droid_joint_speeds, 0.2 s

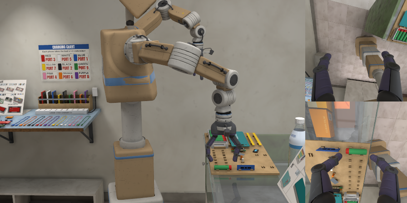R joints 94 73 -119 104 -65 -5 -48, 296 -477 57, 0 1 -100, -98 22 0, 72, tips 0 -44 146, 0 44 147. L joints 131 21 -127 102 -63 32 -104, 396 217 267, 0 0 -100, 0 -100 0, 126, tips 0 75 146, 0 -74 147. Torso joints 742. Base. Camera -163 -1765 580, 15 97 -22, 99 -16 -3

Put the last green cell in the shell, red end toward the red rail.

[-0.01, 0.01, 0.00, -0.01, 0.01, 0.00, -0.02, 0.43, 0.000, 0.000, 0.000, 0.000, 0.000, 0.000, 0.00, 0.00, 0.00, 0.00, 0.00, 0.00, 0.00, 0.00, 0.000, 0.000, 0.000, 0.000, 0.000, 0.000, 0.000, 0.000, 0.000, 0.00]
